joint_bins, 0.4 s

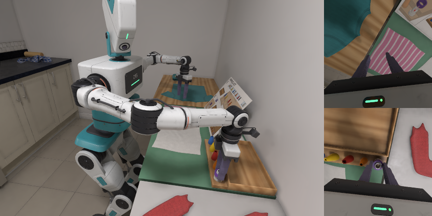R joints 93 26 -100 59 -83 84 -154, 598 -209 55, 0 0 -100, 14 -99 0, 37. L joints 97 92 -90 118 -87 96 -106, 335 436 103, 0 0 -100, 74 -67 0, 60. Torso joints 303. Base. Camera 475 -746 577, -21 87 -45, 96 26 5

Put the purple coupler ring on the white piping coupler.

125 128 127 128 127 125 128 0 128 128 128 128 128 128 128 119 128 128 128 128
